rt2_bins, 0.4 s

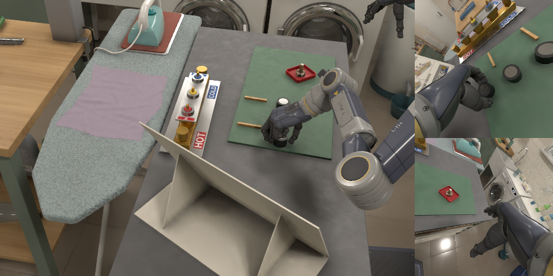R 467 -159 201, 0 0 -100, 100 0 0, 96, tips 15 -12 123, 21 106 124, 4 106 125, -13 107 122, -28 104 102. L 442 307 28, 0 0 -100, -78 -63 -1, 41, tips 15 -17 125, 24 -75 126, 6 -71 126, -10 -40 66, -21 -39 59. Base. Camera -121 1122 893, 54 -51 -67, -67 -74 3

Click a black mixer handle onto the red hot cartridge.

0 128 128 128 128 128 128 0 128 128 128 128 128 128 128 128 128 128 128 128 128 128 128 128 128 128 128 128 128 202 128 128 127 128 135 128 128 129 128 128 128 128 128 128 128 128 128 128
